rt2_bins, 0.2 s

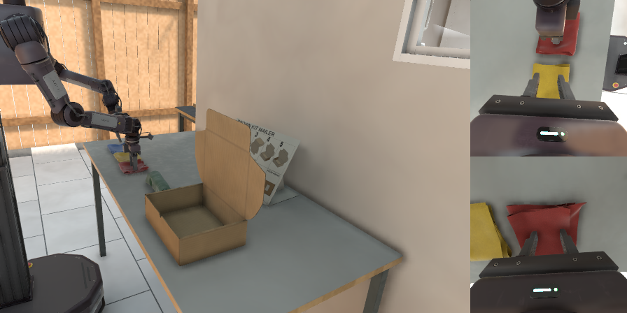R 454 19 817, 0 0 -100, 3 -100 0, 46. L 443 159 916, 21 -38 -90, -98 -6 -20, 37. Base. Camera 136 -1558 1461, 46 82 -34, 88 -47 6

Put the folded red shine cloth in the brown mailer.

0 128 128 127 128 128 128 149 128 128 128 128 128 128 170 128 128 128
